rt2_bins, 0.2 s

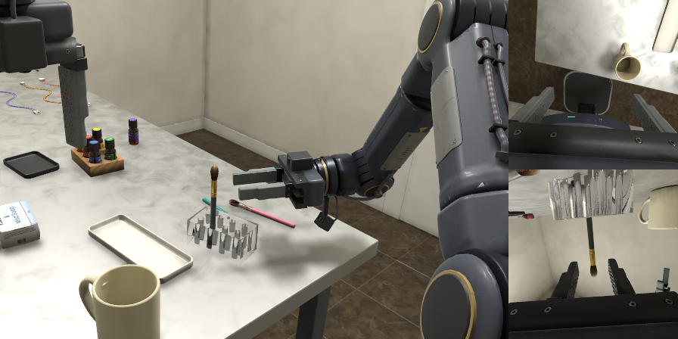R 479 -392 940, 64 77 -7, -77 64 0, 42. L 445 -19 1123, 0 0 -100, 0 -100 0, 110. Camera 64 159 1294, 53 -74 -43, -79 -61 7

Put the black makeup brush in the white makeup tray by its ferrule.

0 140 142 126 128 128 128 158 128 128 128 128 128 128 0
